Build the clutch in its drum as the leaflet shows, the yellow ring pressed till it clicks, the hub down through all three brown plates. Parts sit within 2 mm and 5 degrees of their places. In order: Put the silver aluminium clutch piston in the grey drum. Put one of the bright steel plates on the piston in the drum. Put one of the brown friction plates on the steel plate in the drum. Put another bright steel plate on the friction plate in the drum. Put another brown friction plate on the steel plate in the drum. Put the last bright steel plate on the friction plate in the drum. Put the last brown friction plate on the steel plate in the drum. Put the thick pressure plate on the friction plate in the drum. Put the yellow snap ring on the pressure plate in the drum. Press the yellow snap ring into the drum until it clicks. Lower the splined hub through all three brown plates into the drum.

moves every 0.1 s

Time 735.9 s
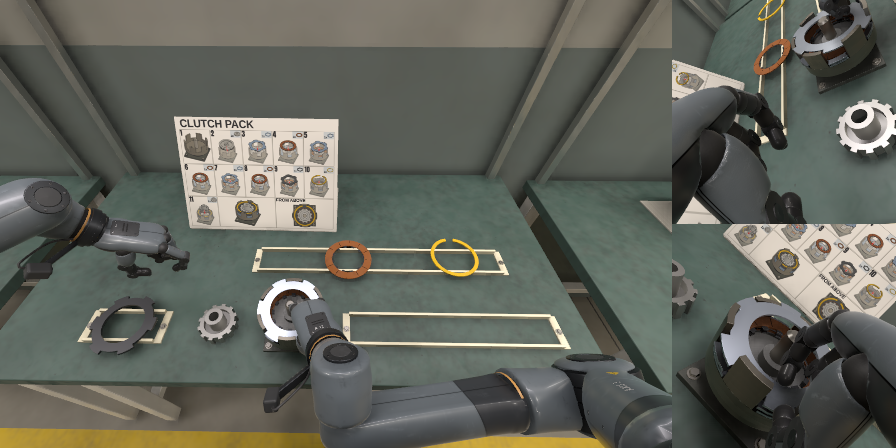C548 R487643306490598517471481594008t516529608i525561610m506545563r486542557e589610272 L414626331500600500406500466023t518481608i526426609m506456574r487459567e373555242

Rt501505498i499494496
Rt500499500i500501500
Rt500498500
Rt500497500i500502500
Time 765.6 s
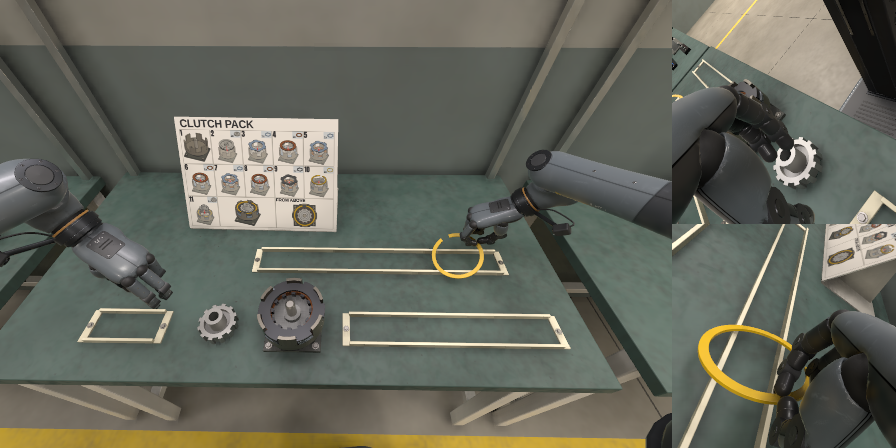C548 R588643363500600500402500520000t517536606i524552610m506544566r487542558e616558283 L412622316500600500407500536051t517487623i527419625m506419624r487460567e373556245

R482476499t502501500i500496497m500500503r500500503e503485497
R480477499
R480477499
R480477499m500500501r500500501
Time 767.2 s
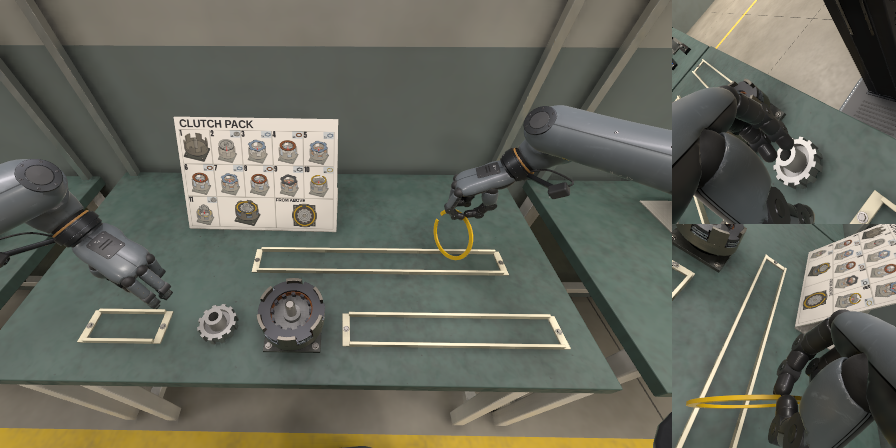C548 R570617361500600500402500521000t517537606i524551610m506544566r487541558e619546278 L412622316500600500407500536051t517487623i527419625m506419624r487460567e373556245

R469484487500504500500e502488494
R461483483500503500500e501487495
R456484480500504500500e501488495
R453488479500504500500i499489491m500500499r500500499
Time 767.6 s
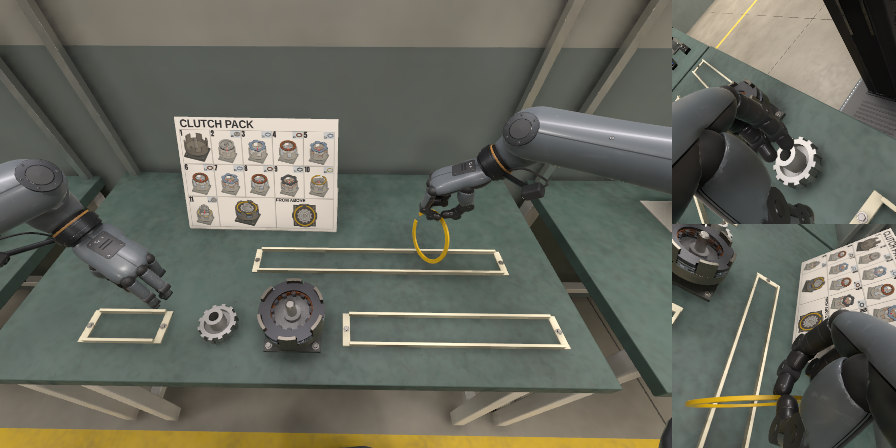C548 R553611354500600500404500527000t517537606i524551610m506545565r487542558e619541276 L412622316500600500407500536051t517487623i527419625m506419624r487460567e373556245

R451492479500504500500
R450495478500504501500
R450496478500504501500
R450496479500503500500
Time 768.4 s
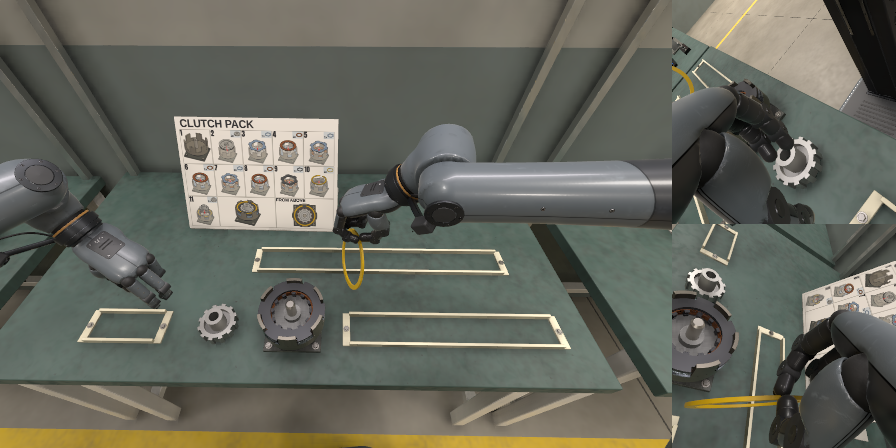C548 R509607335500600500407500537000t517537606i524550610m506545564r486542557e612542287 L412622316500600500407500536051t517487623i527419625m506419624r487460567e373556245

R451496478500504500500
R451496479500504501500
R451496479500504501500
R454496480500504501500
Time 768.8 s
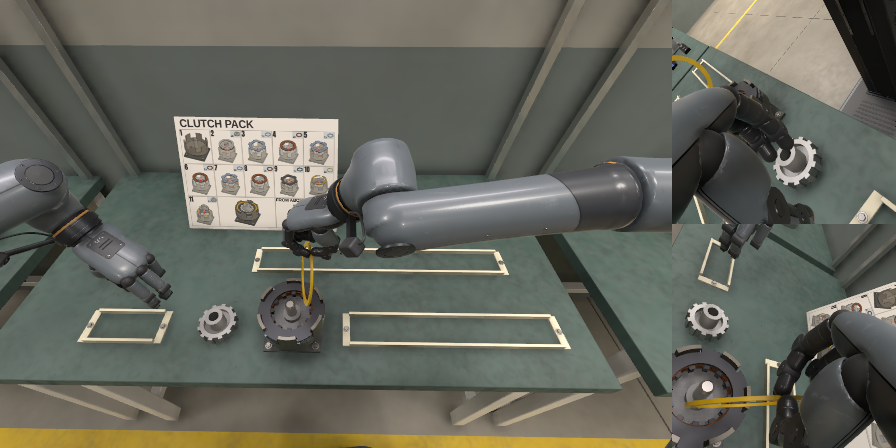C548 R488605326500600500409501542000t517537606i524550610m506545564r486542557e601548300 L412622316500600500407500536051t517487623i527419625m506419624r487460567e373556245

R458497482501503501500
R466501485501502500500e469508520
R474506488500502500500e475508514 Le500501499
R481509492e482510509 L500499500
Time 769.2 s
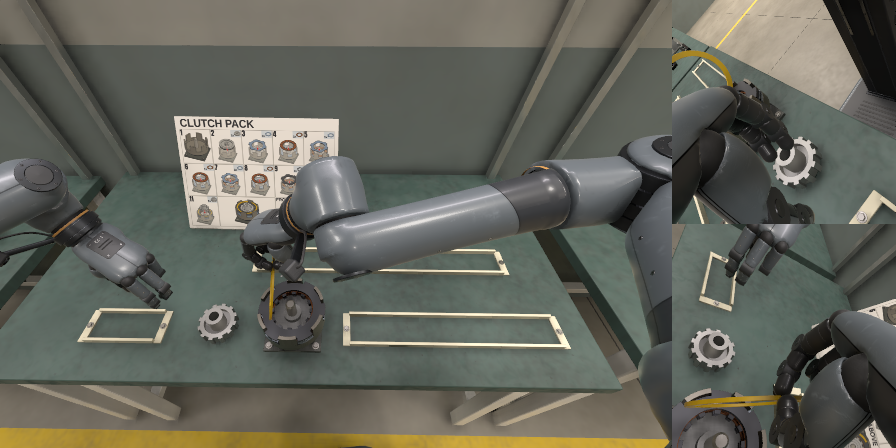C548 R474607321500600500411500545000t517537606i524550610m506545564r486542557e588552308 L412622316500600500407500536051t517487623i527419625m506419624r487460567e374557245

R488511494e488511505
R494507496e495507502
Re498500501
R500500500
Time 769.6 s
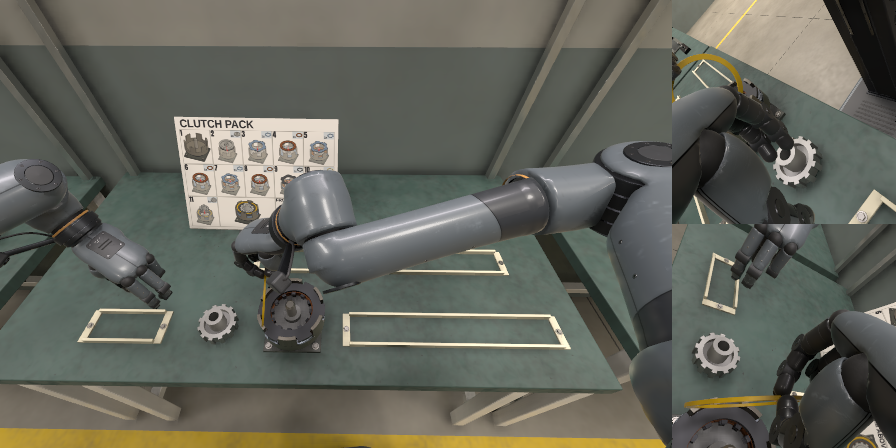C548 R471609319500600500411500545000t517537606i524550610m506545564r486542557e584554310 L412622316500600500407500536051t517487623i527419625m506419624r487460567e373556245

hold
hold
hold
R500504501500501500500
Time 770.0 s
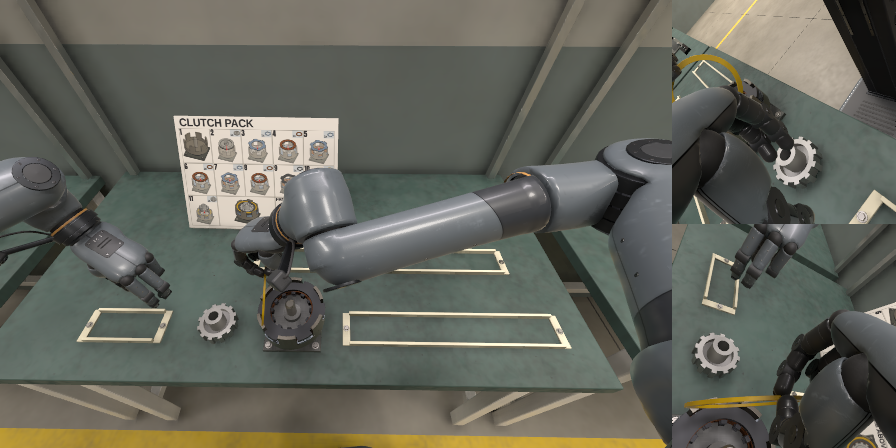C548 R471609320500600500411500546000t517537606i524550610m506545564r486542557e584554310 L412622316500600500407500536051t517487623i527419625m506419624r487460567e373556245

R500509501500502500500
R504510501500500500500
R510509500500497501500
R519509499500494501500
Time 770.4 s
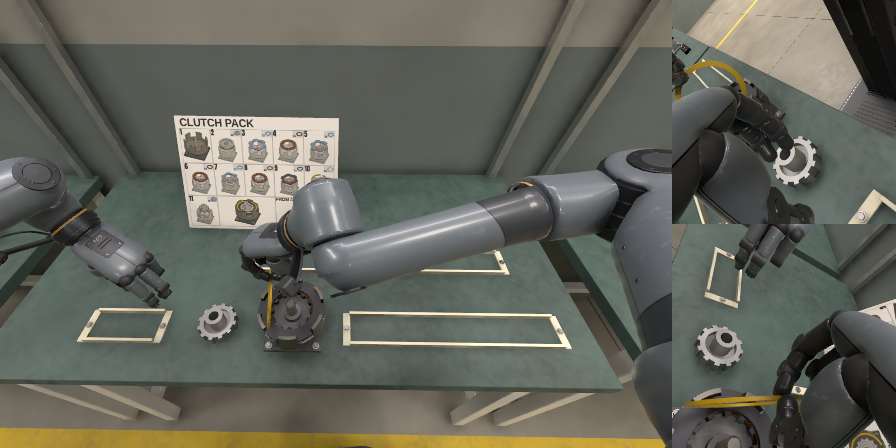C548 R474613320500600500410500544000t517537606i524550610m506545564r486542557e586556309 L412622316500600500407500536051t517487623i527419625m506419624r487460567e374556244

R526511499500491500500t502505499i499488490m500500499
R528516499500489500500
R527521500500489500500
R522524500499491499500t502505500i499491493
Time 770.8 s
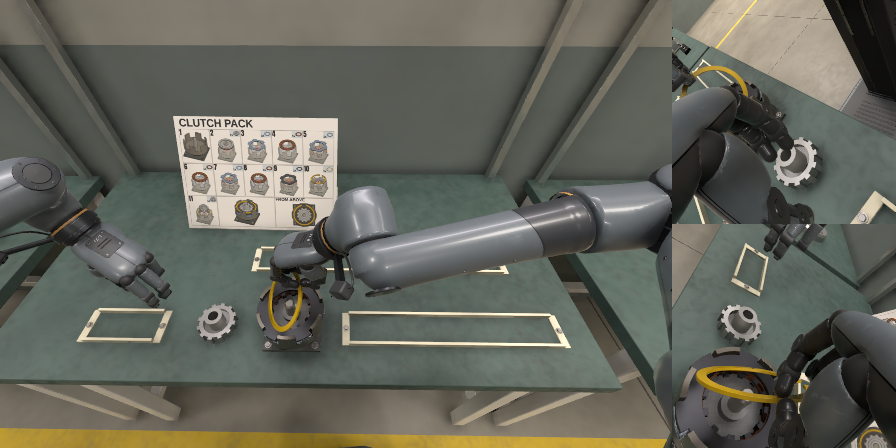C548 R486620320499600501405499530000t516534607i524549609m506545563r486542557e596555303 L411622316500600500407500536051t517487623i527419625m506419624r487460567e373556245

R516525500499493499500
R511524499499495500500t503509498i500491492m500500501
R506524497
R502522497
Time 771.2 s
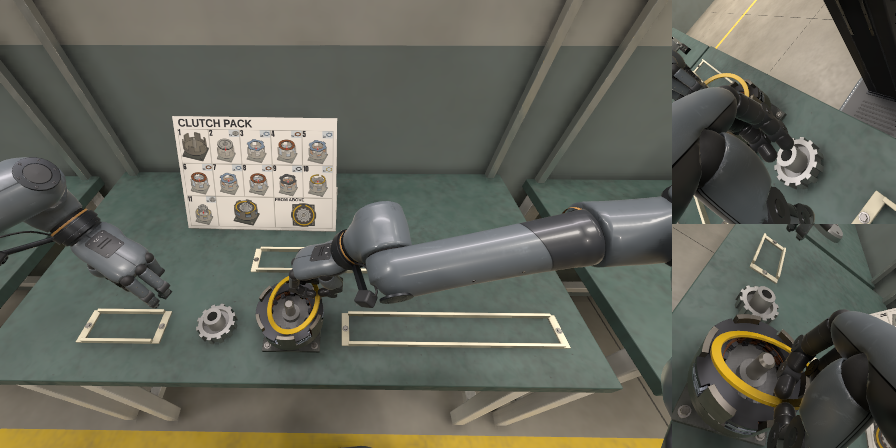C548 R492629320500600500403500524000t516531609i524548607m506545564r486542557e600558299 L411622316500600500407500536051t517487623i527419625m506419624r487460567e373556244

R499521497t504512496e497511500 L498500499
R497520497e498510500
R495518497t504514495i499493495m500500499 L497501499
R494515496
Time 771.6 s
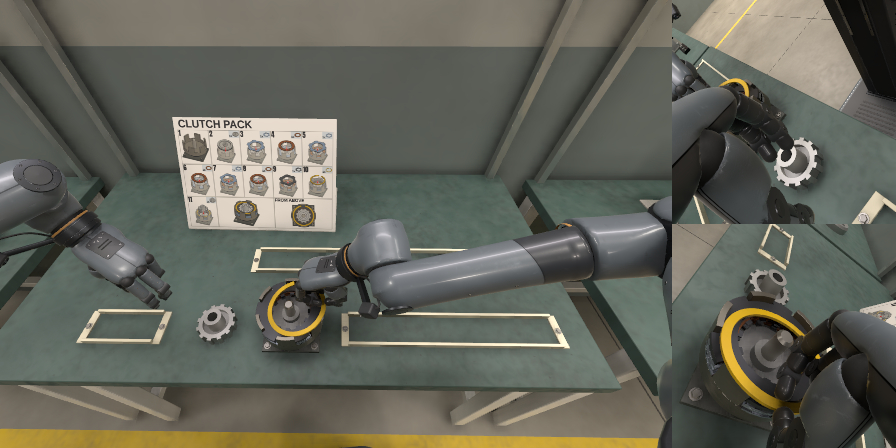C548 R493638320500600500403500524001t515528610i524546606m506545564r486542557e600562299 L411622316500600500407500536051t517487623i527419625m506419624r487460567e373556244

R493510497t505516494i500495497
R494507497t504517493
R494507497t503513495i500497499
Rt500503499i500497499
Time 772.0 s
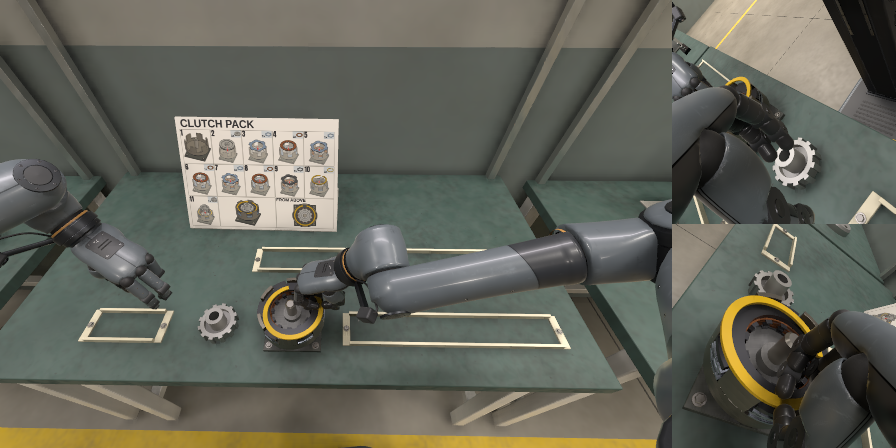C548 R493640320500600500403500524000t515531609i524548606m506545563r486542557e601564299 L412622316500600500407500536051t517487623i527419625m506419624r487460567e374556245

Rt500497501i500498499 L500500501
Rt500496501i500500499
R501501500t500496500i500501500 L502500501
Rt500496499i500502500
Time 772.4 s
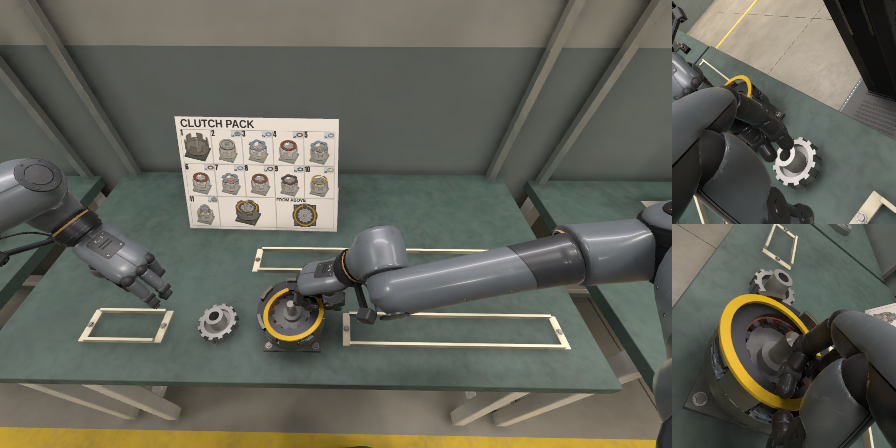C548 R493640320500600500403500524004t515526610i524548606m506545563r486542557e600565299 L412622317500600500407500536051t517487623i527419625m506419624r487460567e373557245

Rt501495499i501508501m500500502r500499501
Rt502495499i502518502m500500506r500499505
Rt502499499r500498506
Rt502503499i501510502m500500506r500498506
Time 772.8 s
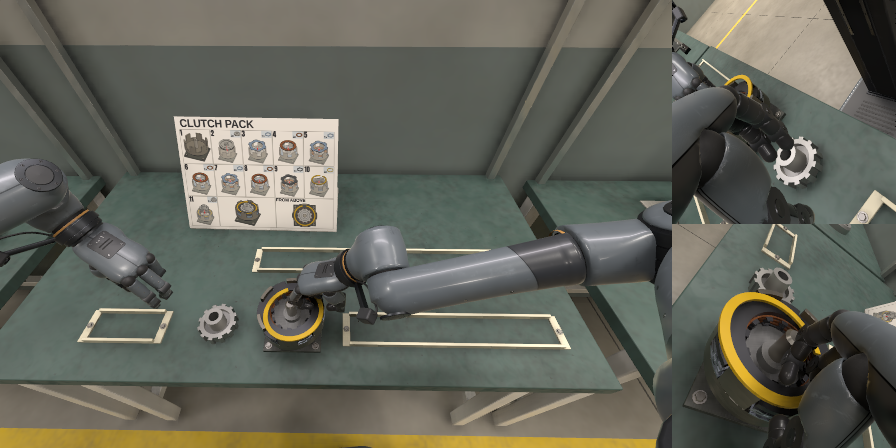C548 R493640320500600500403500524016t516522608i525563607m506545568r487541562e600565299 L412622317500600500407500536051t517487623i527419625m506419624r487460567e373557245

Rt501505499m500500505r500499505 L499500499
Rt500505499i500502502m500499505
R498500500m500499504r500501502 L499500500
Rt500502500
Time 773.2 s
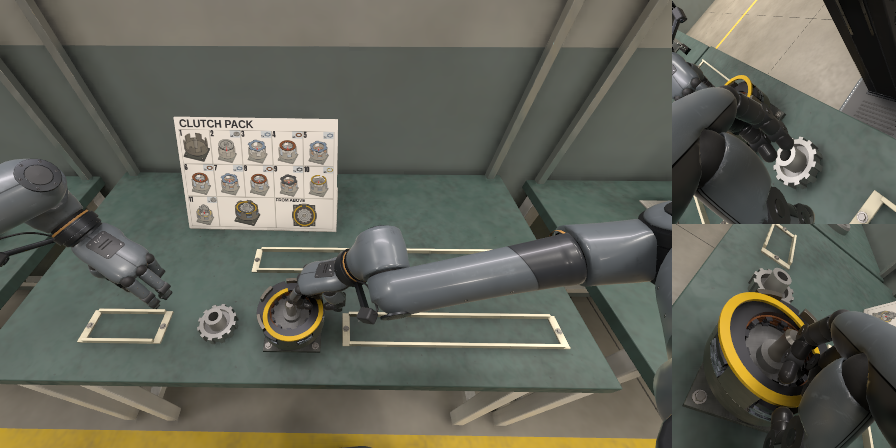C548 R493640320500600500403500524010t517527608i525563609m506544575r487541566e600564299 L412622316500600500407500536051t517487623i527419625m506419624r487460567e373557245

Rr500500501
R499499500i500503501
R501491500
R503482499i500503501
R502477498500503499500i500500501
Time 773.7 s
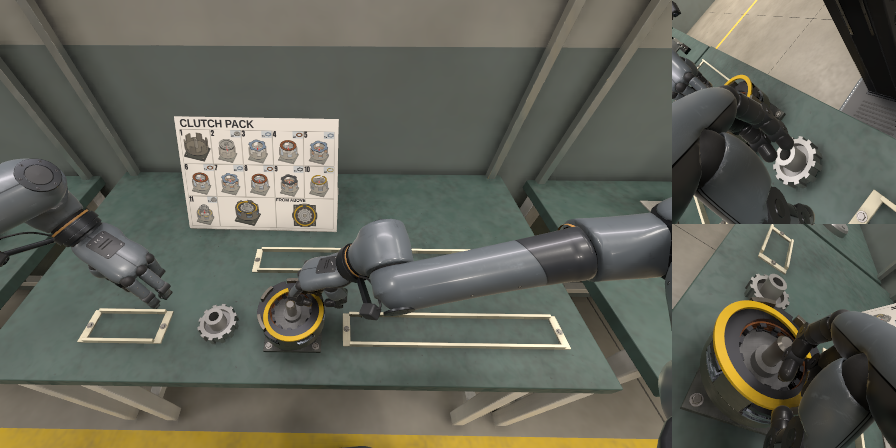C548 R494635319500600500403500525011t517528608i526566610m506544575r487540567e602562298 L412622316500600500407500536051t517487623i527419625m506419624r487460567e374557245

R500476497500506499500i500499500
R497484496500511500500i500498499
R494494494500516500500
R492498493500518500500
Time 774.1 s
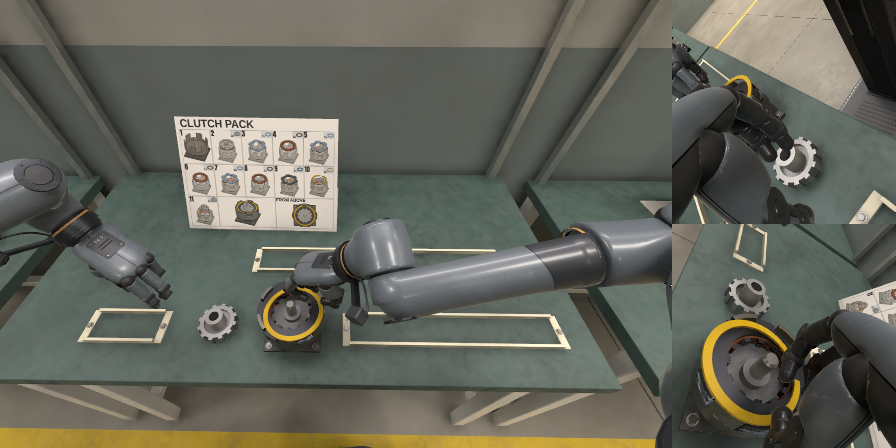C548 R492630317500600500410500543010t517527608i526565609m506544575r487540567e602563297 L412622316500600500407500536051t517487623i527419625m506419624r487460567e373557245

R491499494500519500500
R491499494500518500500e490519503
R492499493500518500500e488517504
R492499493500518500500
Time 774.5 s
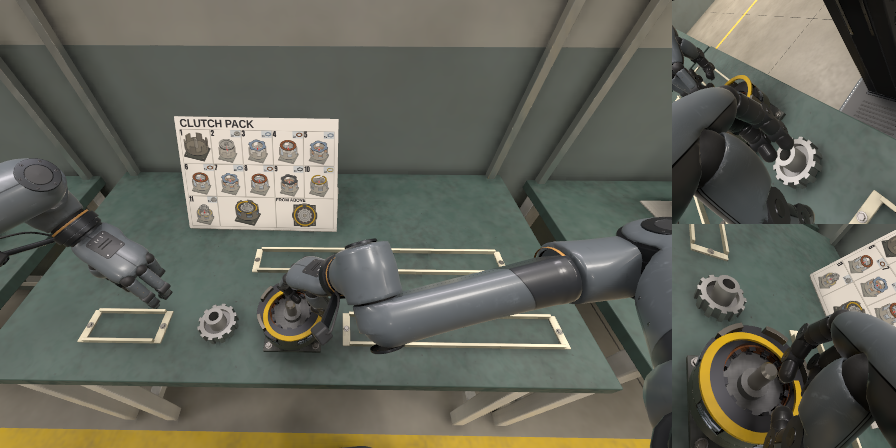C548 R488629315500600499425500566010t517528608i526565609m506544575r487540567e598572298 L412622316500600500407500536051t517487623i527419625m506419624r487460567e373557245

R492499493501518500500
R493499493501517500500
R493499493500516500500
R494500495500513500500
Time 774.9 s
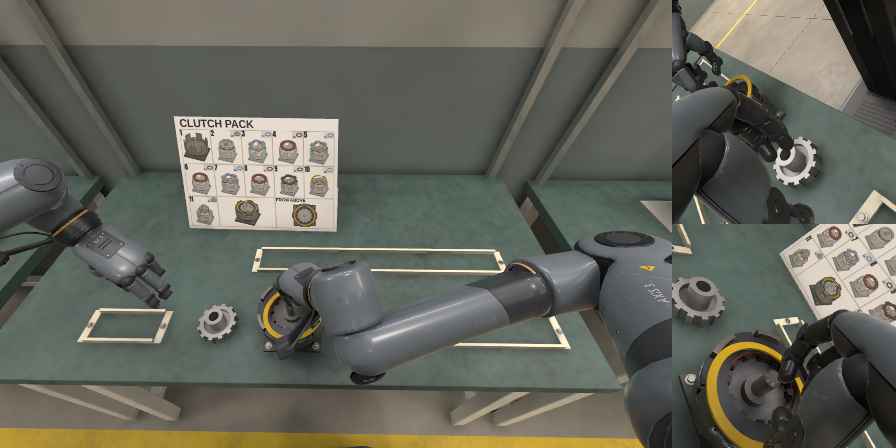C548 R485629312499600500443500582010t517528608i526565609m506544575r487540567e591580300 L412622316500600500407500536051t517487623i527419625m506419624r487460567e373557245

R496500497500509499500
R499500498500505499500
hold
hold
R500500500
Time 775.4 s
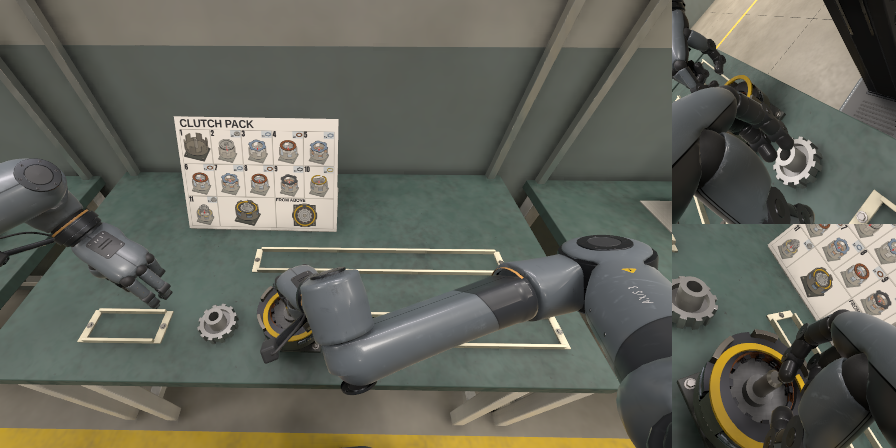C548 R484629311500600500449500586010t517528608i526565609m506544575r487540567e588582300 L412622316500600500407500536051t517487623i527419625m506419624r487460567e373557245

hold
Rt500498504i500504506m500500505
Rt499487512i501517514m500505522
Rt500475515i503532515m500527542
Rt501469511i503533508m500552543
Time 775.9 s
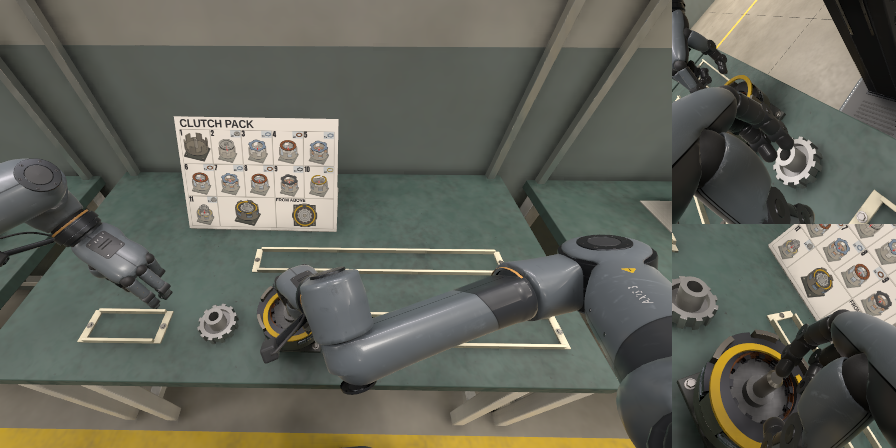C548 R484629311500600500449500586032t516516619i527582623m506548597r487540567e588582301 L412622316500600500407500536051t517487623i527419625m506419624r487460567e374557245

Rt501472503i502525500m500553527
Ri501512498m500539509
Rt500491498m500520500
Ri500501500m500509500
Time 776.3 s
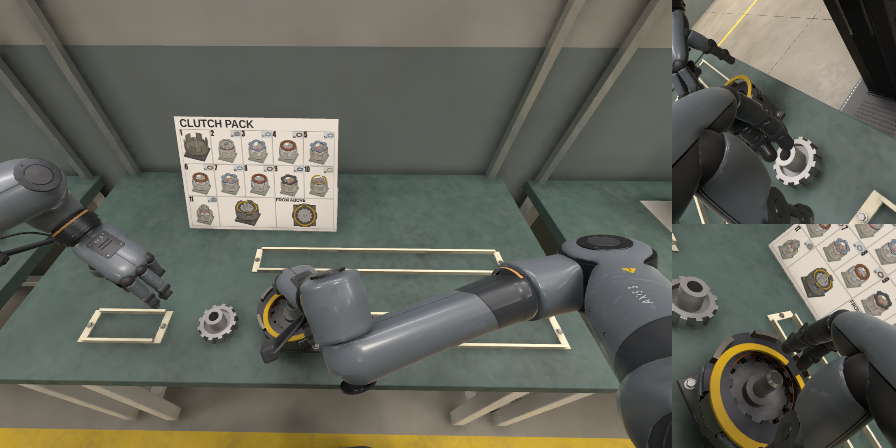C548 R484629311500600500449500586096t517489622i529607623m506603625r487540567e588582301 L412622316500600500407500536051t517487623i527419625m506419624r487460567e373557245

hold
Rt500499500
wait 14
R500501500t500503501i500498501m500499500
R499508499t500507502i499493502m500495500
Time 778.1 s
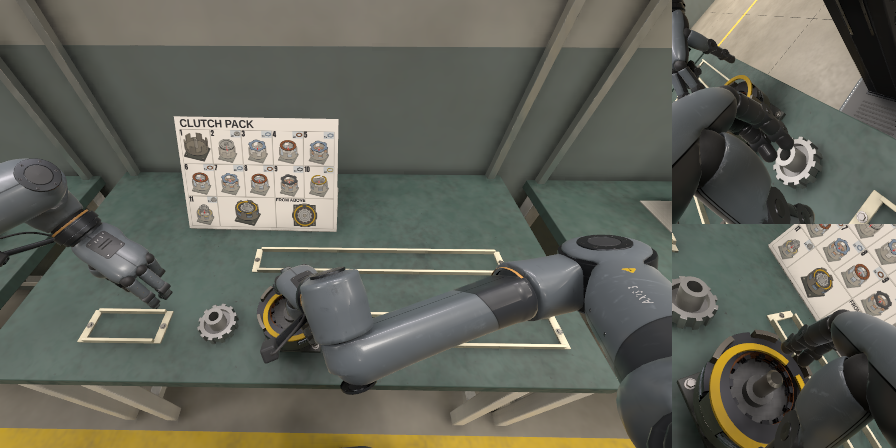C548 R484629311500600500449500586096t517487622i529606623m506607625r487540567e588582301 L412622316500600500407500536051t517487623i527419625m506419624r487460567e373557245

R499514499i499493501
R499514500i500496501m500495500
R499511501m500501500e500502499
R498507503t500506501m500499500r500500499e499499501
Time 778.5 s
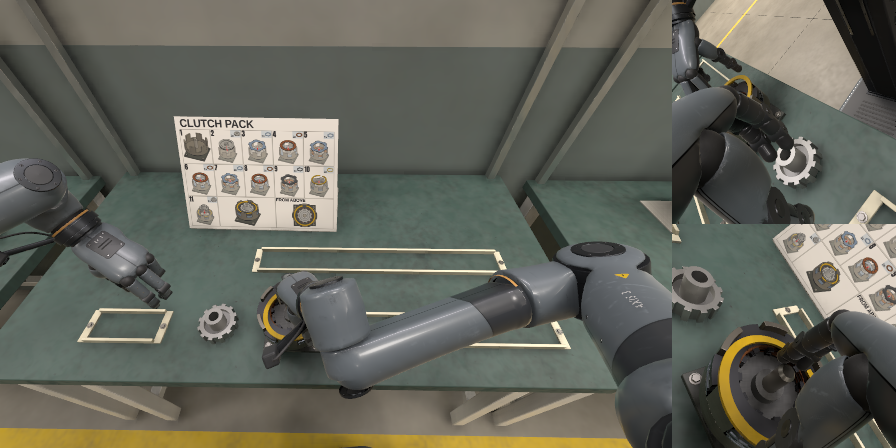C548 R484634311500600500448500586089t517494624i528596626m506602625r487540567e587584300 L412622316500600500407500536051t517487623i527419625m506419624r487460567e373557245

R496503505t500501500m500498500r500501500
R496501506t500503501i501505499m500498500r500501500
R496500506t500508501i500502499m500496500r500500498
R497500506t500515502i500498501m500493501r500500497
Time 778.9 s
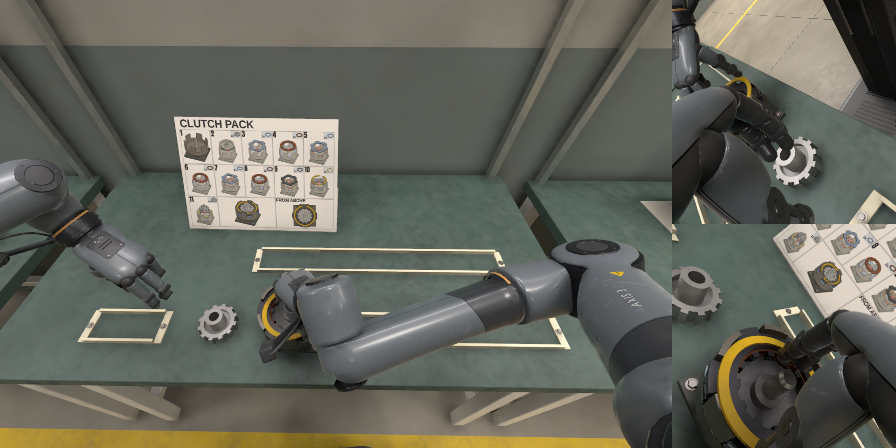C548 R482636313500600500449500586086t517497625i528598626m506600625r487541566e586584300 L412622316500600500407500536051t517487623i527419625m506419624r487460567e374557245

R497499505500499501500t500515502i500496501
R498494502i500497500m500495500r500500497
R501490500500500500500t500487498i501507498m500504499r500500503
R501487500
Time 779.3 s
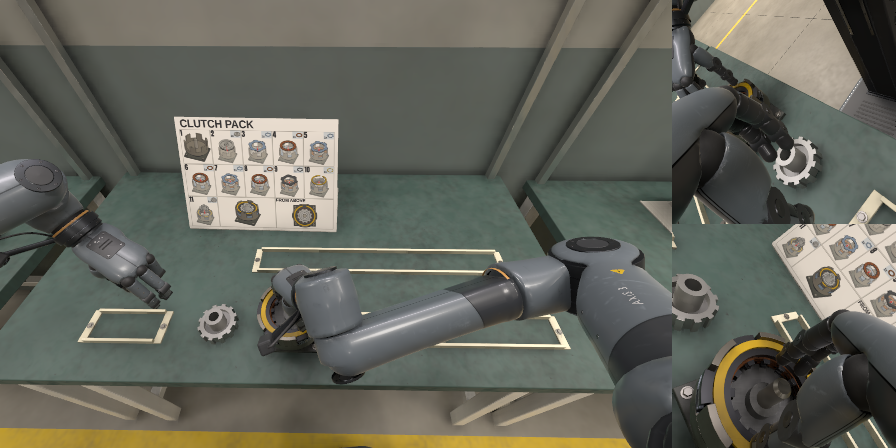C548 R481633315500600500448500585069t517509626i528594627m506594625r487541563e586583301 L412622316500600500407500536051t517487623i527419625m506419624r487460567e373557245

R500487501i501505498
R499492501r500500501
hold
hold
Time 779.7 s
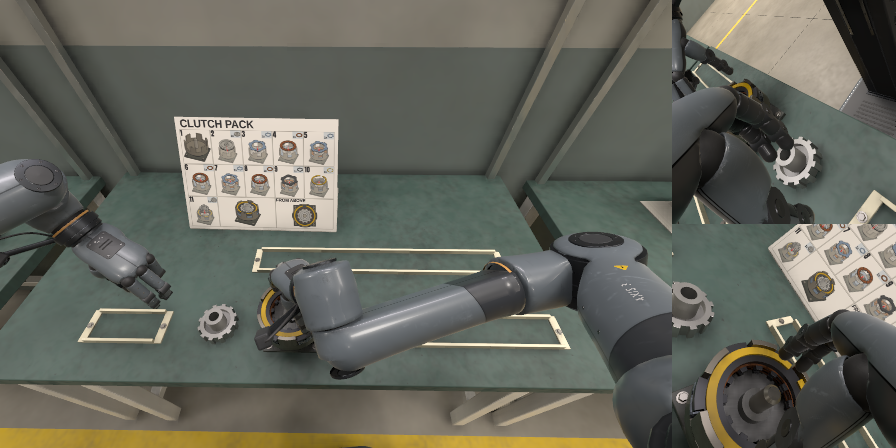C548 R481630315500600500448500585088t517495624i528599625m506599624r487541567e585582302 L412622316500600500407500536051t517487623i527419625m506419624r487460567e374557245

hold
R500500500500496500500
R500500500500492500500
R500500501500487500500
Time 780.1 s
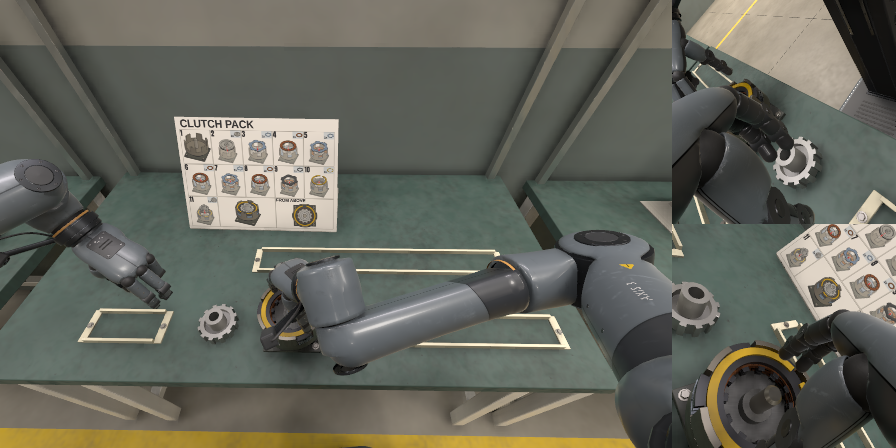C548 R481630315500600500441500581088t517495624i528599625m506599624r487541566e587581302 L412622316500600500407500536051t517487623i527419625m506419624r487460567e374557245

R500499501500484500500e510486501
R500499502500482500500
R499500502500481500500
R499500502500481500500
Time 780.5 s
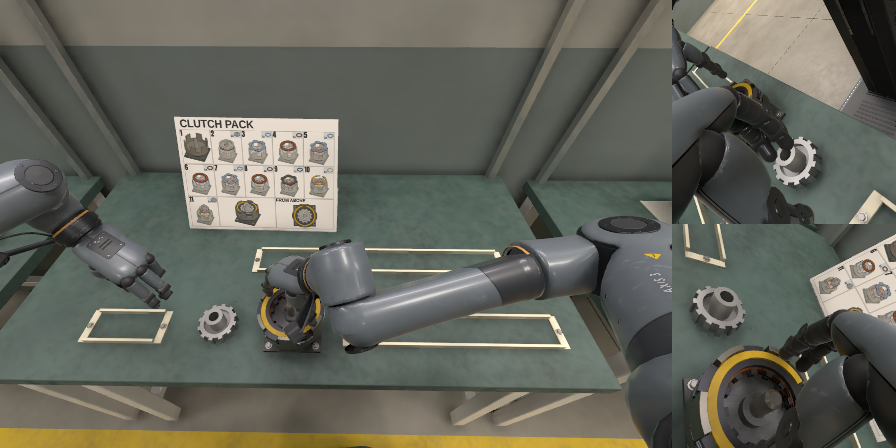C548 R481630316500600500422500562088t517495624i528599625m506599624r487541566e590575302 L412622316500600500407500536051t517487623i527419625m506419624r487460567e373557245

R500500501500482500500
R500501501500482500500
R500501501500482500500
R500500502500481501500e501479505
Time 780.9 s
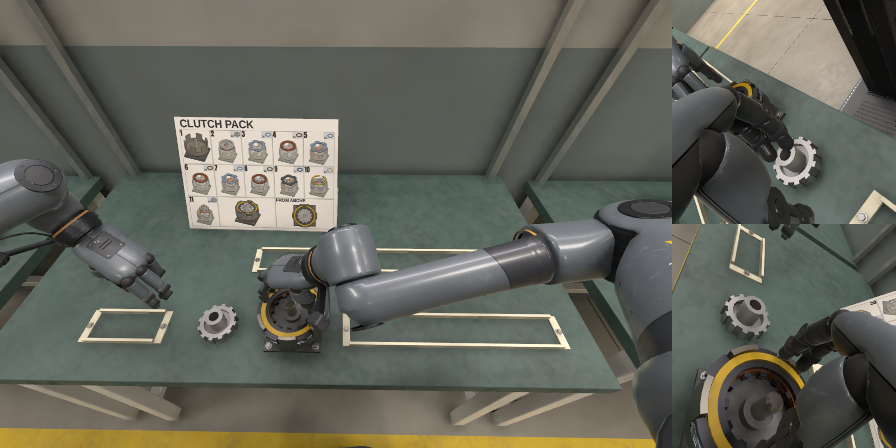C548 R481630317500600500408500538088t517495624i528599625m506599624r487541566e592569303 L412622316500600500407500536051t517487623i527419625m506419624r487460567e373557245

R500500502500481500500
R500500502500482500500
R499500502499482500500
R500500502499482500500
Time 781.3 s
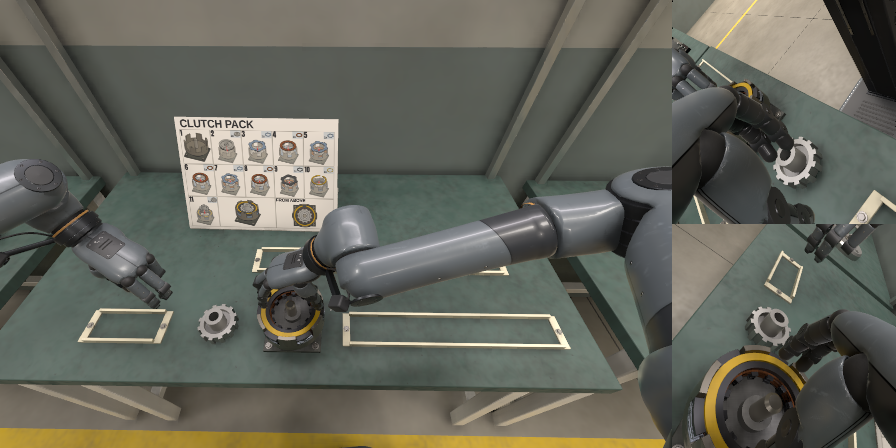C548 R480630318500600500401500511088t517495624i528599625m506599624r487541566e591560306 L412622316500600500407500536051t517487623i527419625m506419624r487460567e373557245

R500500501500483500500
R500500501500487500500
R500500500500491500500
R500499500500495500500
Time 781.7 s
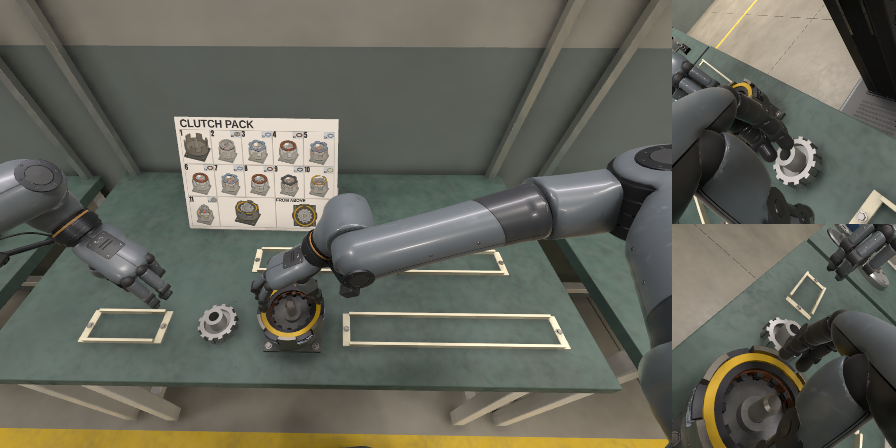C548 R480630318500600500400500494088t517495624i528599625m506599624r487541566e588554308 L412622316500600500407500536051t517487623i527419625m506419624r487460567e374557245

hold
hold
R500500500
R500502500
R500508501
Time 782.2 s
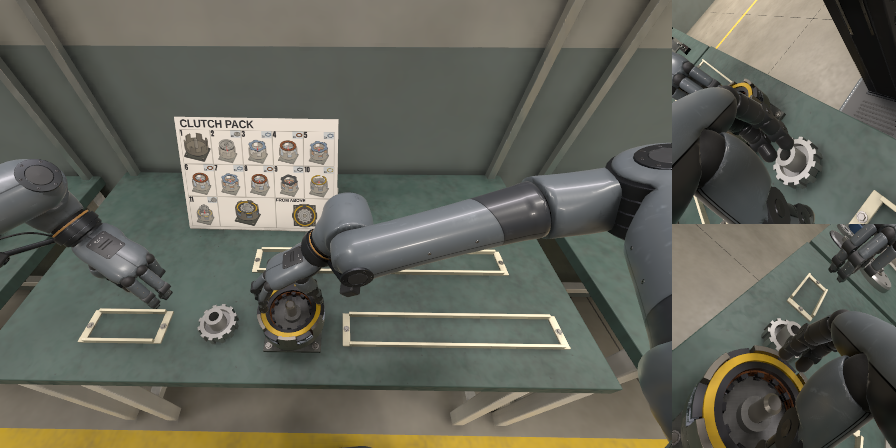C548 R480631318500600500400500493088t517495624i528599625m506599624r487541566e588554308 L412622316500600500407500536051t517487623i527419625m506419624r487460567e373557245

R499515502
R499515502
R500511501500501500500
R500506500500503500500
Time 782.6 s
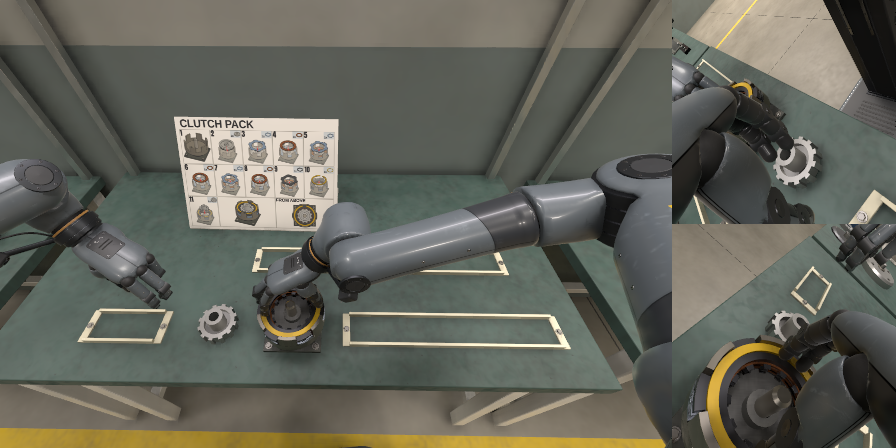C548 R480636319500600500400500494088t517494624i528599625m506599624r487541566e587558308 L412622316500600500407500536051t517487623i527419625m506419624r487460567e373557245

R501503500500506500500
R501503500500508500500
R501502501500509499500e504507497
R500502501499508499500m500500501
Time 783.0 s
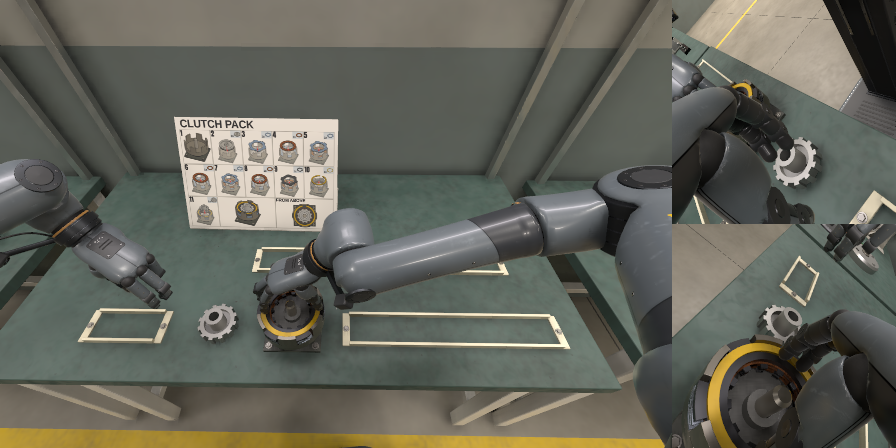C548 R480636319500600500400499505088t517494624i528599625m506599624r487541566e589560307 L412622316500600500407500536051t517487623i527419625m506419624r487460567e373557245

R500502501499507499500
hold
hold
hold
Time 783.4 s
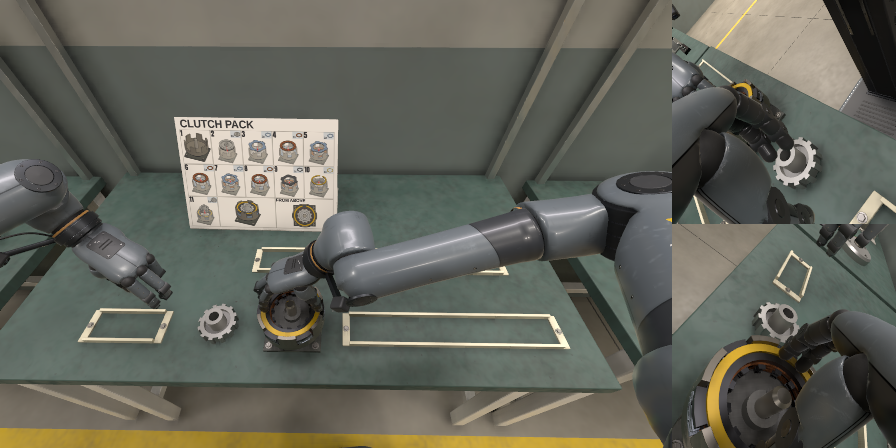C548 R480636319499600500400499509088t517494624i528599625m506599625r487541566e589562307 L412622317500600500407500536051t517487623i527419625m506419624r487460567e373557245

R501492501
R501482500m500501500
R500476500
R501478499
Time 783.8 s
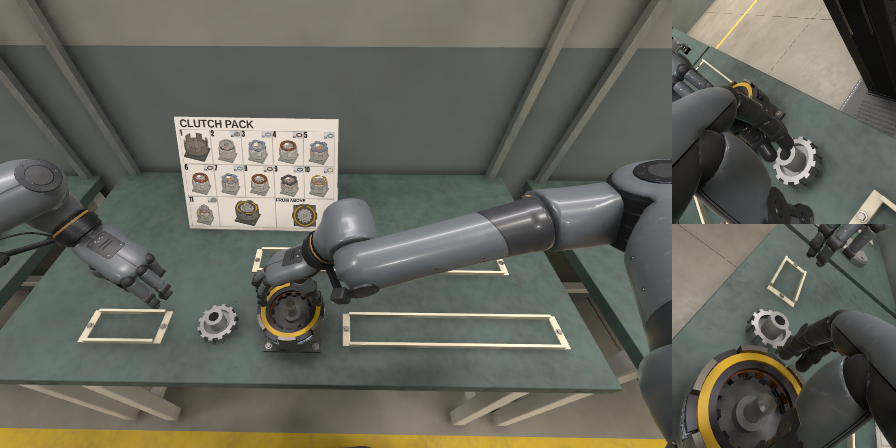C548 R480628319500600500400500510089t517494624i528599625m506600625r487541566e590558307 L412622316500600500407500536051t517487623i527419625m506419624r487460567e374557245

R500486499
hold
R500500500500500500500
hold
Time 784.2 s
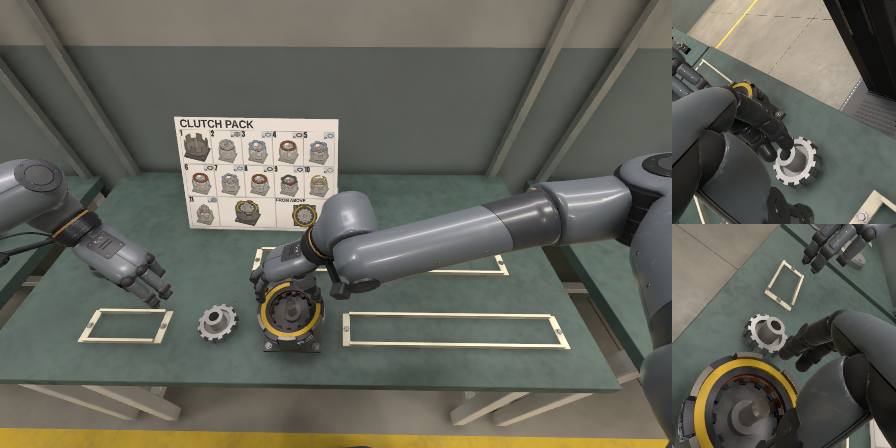C548 R480626319500600500400500510089t517494624i528599625m506600625r487541566e590556307 L412622316500600500407500536051t517487623i527419625m506419624r487460567e373557245

hold
R500508500500498500500
R500516500500496500500e496503502
R500519500500495500500
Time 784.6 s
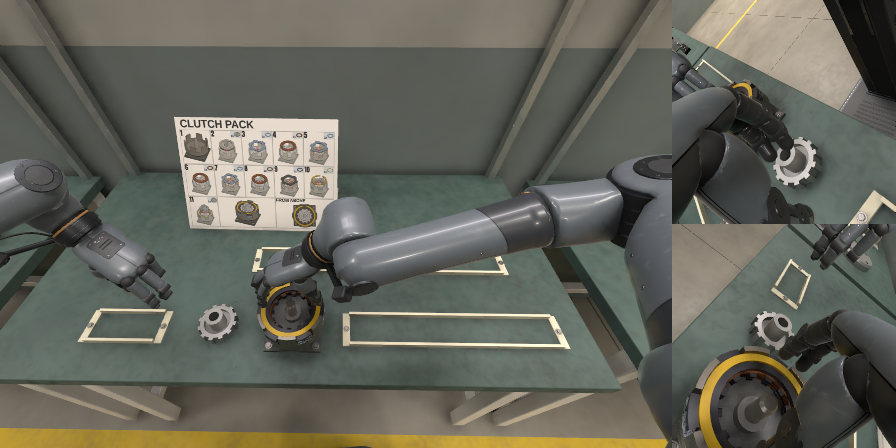C548 R480630319500600500400500506089t517494624i528599625m506600625r487541566e590557307 L412622316500600500407500536051t517487623i527419625m506419624r487460567e373557245

R500518501500495500500
R500515500500496500500
R500511500
R500509499
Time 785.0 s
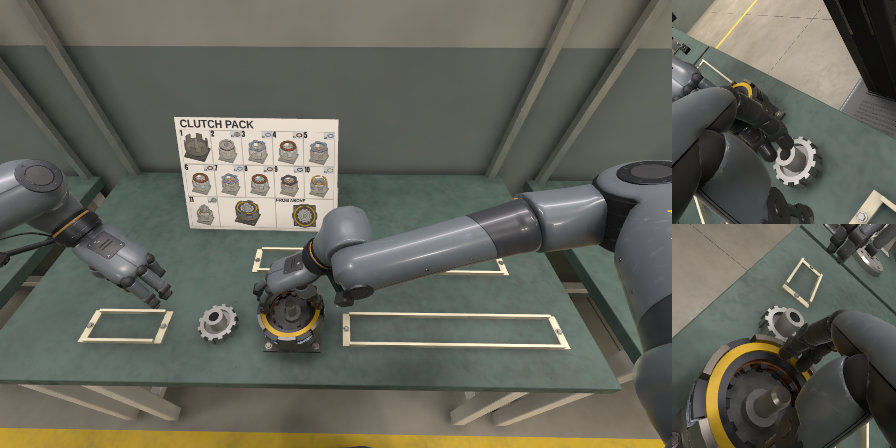C548 R480636319500600500400500501089t517494624i528599625m506599624r487541566e588559308 L412623316500600500407500536051t517487623i527419625m506419624r487460567e373557245

R501510499
R501513499
R501516499t500501500
R502516500
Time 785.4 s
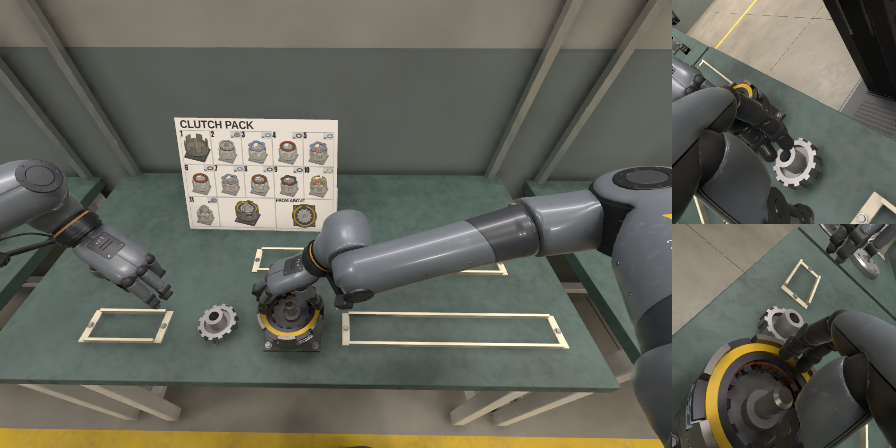C548 R479637320498600502400498501090t517492623i528599625m506597623r487541566e588561308 L411622317500600500407500536051t517487623i527419625m506419624r487460567e373557246

R502513500m500502502
R503504500t500504501m500503502
R503493500t500504501
R501483500t500503501m500502502
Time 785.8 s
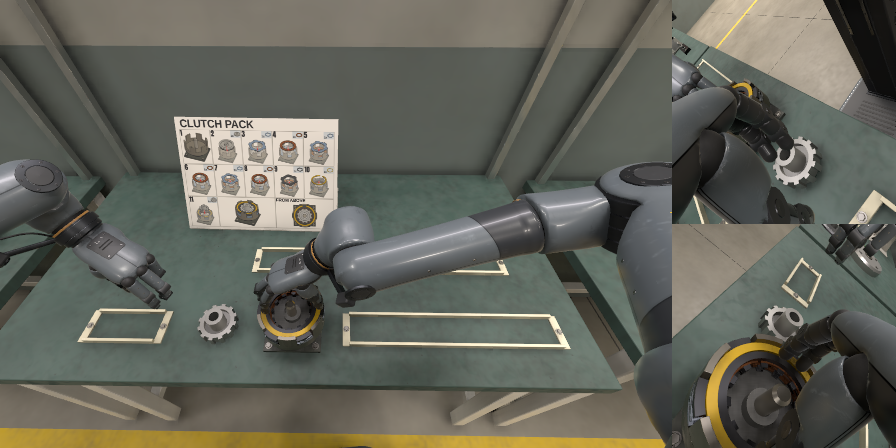C548 R480634319500600500400500502088t517495624i528599625m506601625r487541566e589559307 L412623316500600500407500536051t517487623i527419625m506419624r487460567e374557244

R499477499t500501500m500500501
R500484499t500499500m500499500
hold
R500499500m500499499
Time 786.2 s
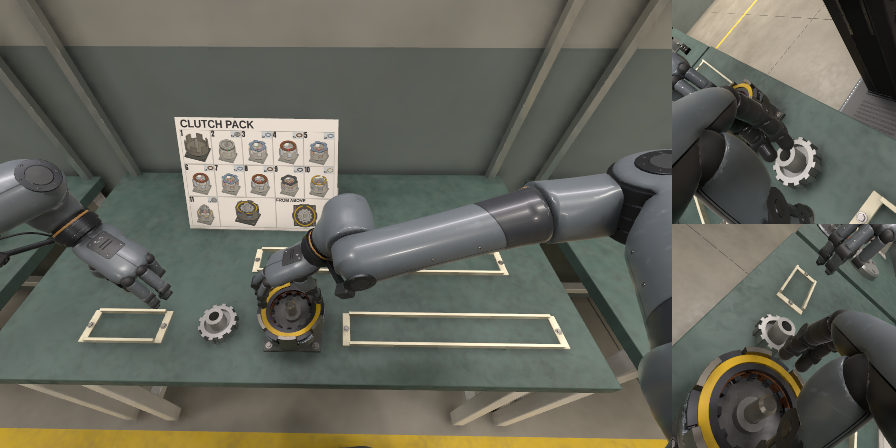C548 R480629319500600500400500502089t517494624i528599625m506600625r487541566e589556308 L412622317500600500407500536051t517487623i527419625m506419624r487460567e373557245

hold
R500500500
hold
R504495500
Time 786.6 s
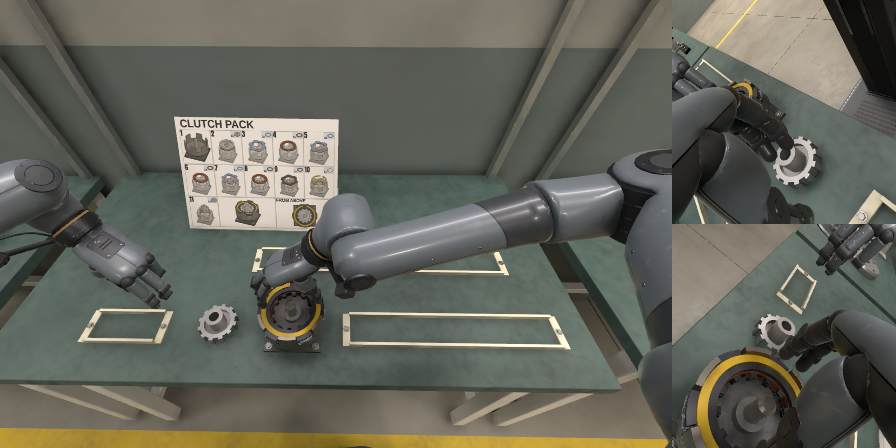C548 R480629319500600500400500502088t517494624i528599625m506599625r487541566e589556308 L412622316500600500407500536051t517487623i527419625m506419624r487460567e374557245

R509488501500501500500
R521487504500502500500e518484490 Le500501500
R537492506500503500500e530483481
R548496508500504500500e537485473
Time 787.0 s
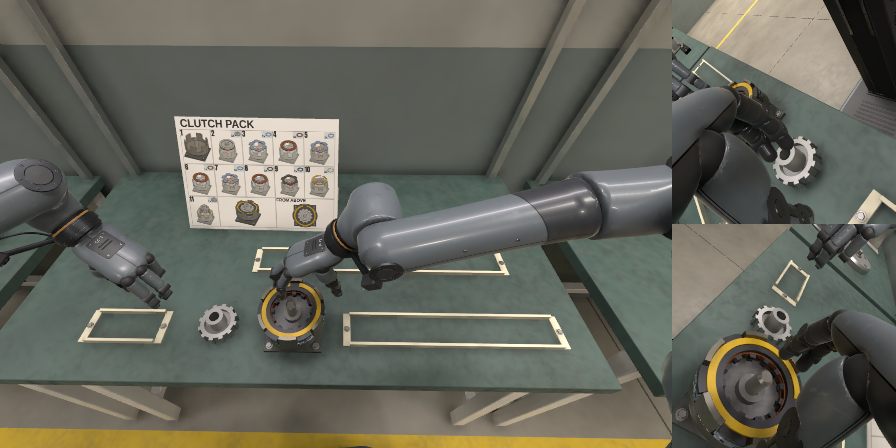C548 R492624321500600500400500505088t517494624i528599625m506599625r487541566e597550303 L412622316500600500407500536051t517487623i527419625m506419624r487460567e374557244

R553498508500504500500e535485469
R554499508500504500500e533484466
R553499508500504499500e529483465
R553499509499504499500e525484465
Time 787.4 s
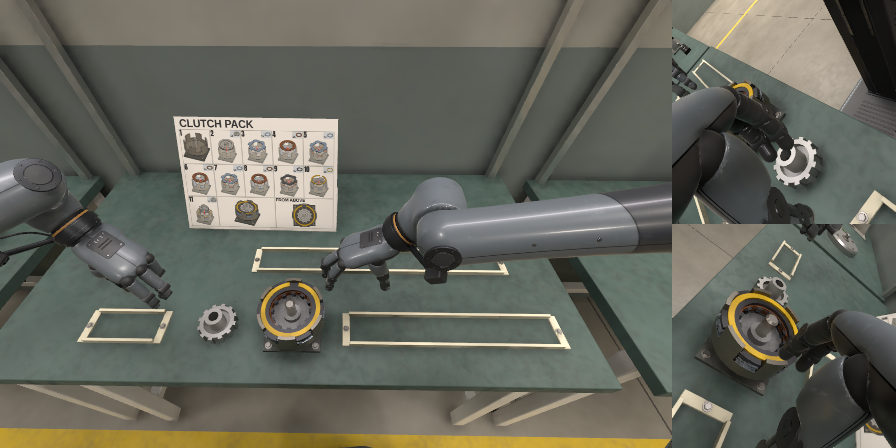C548 R515623324500600501401500511088t517494624i528599625m506599625r487541566e612543288 L412622316500600500407500536051t517487623i527419625m506419624r487460567e373557245

R553498509499504499500e521485465
R552498509500504499500
R550499508500504500500
R543499507499504500500
